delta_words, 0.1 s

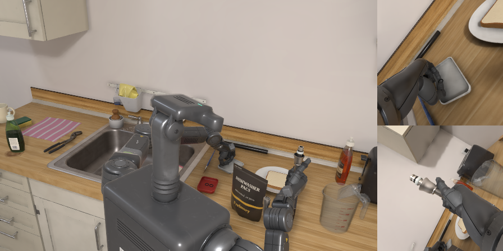R 351 622 970, -19 -26 95, 98 -6 18, 0, tips 64 96 78, 23 43 57, 5 43 52, -12 41 46, -28 38 49. L 200 865 1333, 1 100 2, -71 2 -71, 2, tips 17 -34 106, 18 -58 107, 7 -43 72, -10 -40 63, -21 -40 57. Base. Camera 865, 1 45 90, 100 -2 0

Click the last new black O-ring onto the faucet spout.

R right 0 tipaway 0t500499501i500502499m500503501r500502499l500501499 L right 0 open 5t500503501i499496501m500500501r500500502l500500501 B500500500
